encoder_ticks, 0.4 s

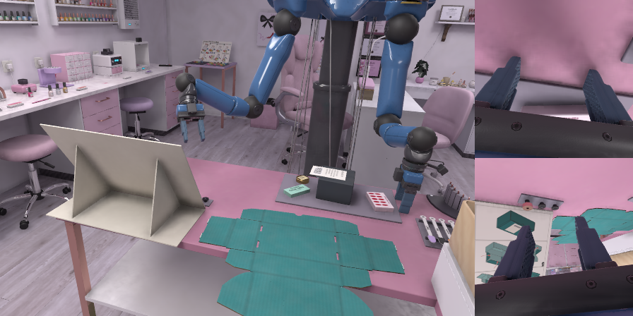R joints 46 17 101 43 -105 -64, 509 -442 153, 55 38 -75, -57 82 0, 50. L joints 9 8 99 2 -107 -98, 476 273 13, 0 -4 -100, 100 0 0, 76. Torso joints 672. Base. Camera 1532 -2 546, -89 -24 -39, -28 96 4
2568,2243,3199,2538,855,1319,50,2151,2135,3175,2071,834,930,76,672,0,0,2048

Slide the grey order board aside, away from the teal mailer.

2569,2244,3195,2538,856,1317,50,2050,2126,3186,2082,835,1033,76,672,0,-1,2047
